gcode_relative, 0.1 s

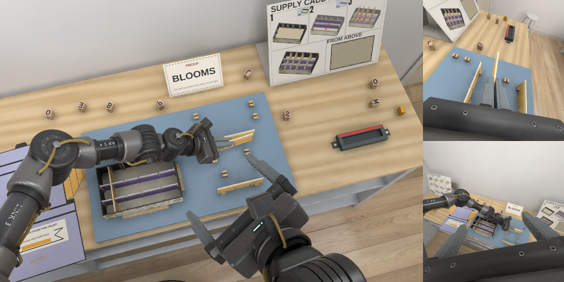R 395 -94 1510, 52 65 -55, 84 -50 20, 110. L 685 -35 958, 48 -66 -58, -81 -59 0, 2. Base. Camera 250 -121 2072, 35 11 -93, 29 -96 -1

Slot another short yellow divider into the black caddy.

T2 G91 G1 X-4.6 Y11.2 Z1.3 A0.0 B0.0 C6.4 S0.1
